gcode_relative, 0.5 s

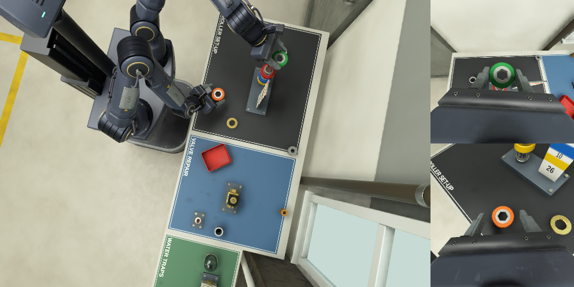R 379 38 45, 44 55 -71, 78 -63 0, 78. L 583 147 292, 70 -8 -71, -13 -99 -1, 57. Base. Camera 451 -285 1252, -2 9 -100, 97 23 0

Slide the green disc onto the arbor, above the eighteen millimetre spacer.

T2 G91 G1 X-12.6 Y2.1 Z-7.4 A-0.1 B0.0 C0.6 S51.2
